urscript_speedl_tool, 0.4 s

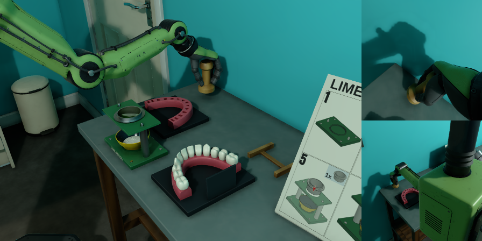R 47 526 1132, 8 100 -1, 83 -6 56, 19, tips 14 28 124, 23 63 126, 4 62 125, -13 57 122. Base. Camera 589, -4 51 86, 100 7 0

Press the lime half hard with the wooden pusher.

speedl(in_tool([-0.001, 0.020, 0.029, -0.02, -0.04, -0.04]), a=5)
rq_move(243)
set_thumb([0.000, 0.000, 0.000])
set_index([0.000, 0.000, 0.000])
set_middle([0.000, 0.000, 0.000])
set_ring([0.000, 0.000, 0.000])
set_base([0.000, 0.000, 0.000])
